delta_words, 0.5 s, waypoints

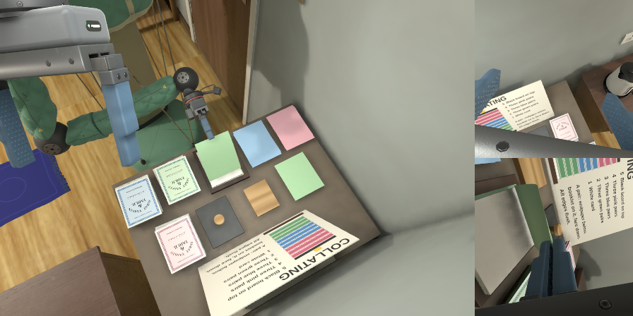R -76 924 454, 41 34 -85, 15 -94 -31, 1. L -154 269 113, 11 69 -72, -97 21 6, 110. Base. Camera 1859, 2 93 38, 100 -2 0

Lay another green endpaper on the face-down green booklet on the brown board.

R left 4 down 69 away 9 tipaway 18 tipleft 9 close 1 L right 0 B500500500
